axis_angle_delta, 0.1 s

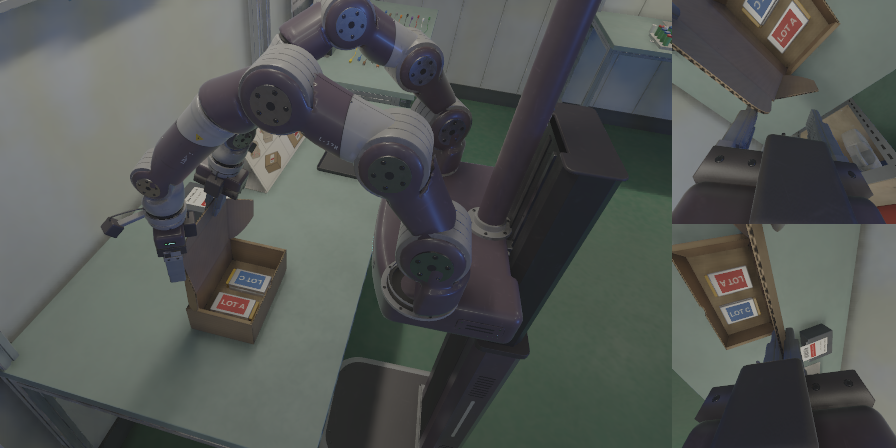R 511 5 1043, 31 -2 -95, 95 -4 31, 6. L 523 160 1034, 10 -7 -99, -49 86 -11, 70. Base. Camera 144 673 1679, 10 -73 -68, -98 -20 6

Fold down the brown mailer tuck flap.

right position: -0.1 -0.1 -0.1; rotation: -0.04 -0.99 -0.10 4.9; gripper: 0.0
left position: 0.0 0.0 0.0
base: 0.0 0.0 0.0
